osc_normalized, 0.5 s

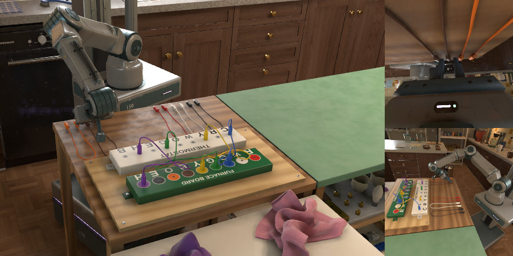R 321 -364 24, -72 26 -64, -33 -94 0, 22. Base. Camera 1477 -1138 770, -59 65 -49, 72 69 5

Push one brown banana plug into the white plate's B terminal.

[-0.006, 0.002, -0.057, 0.002, 0.012, -0.002, 0.60, 0.000, 0.000, 0.000]
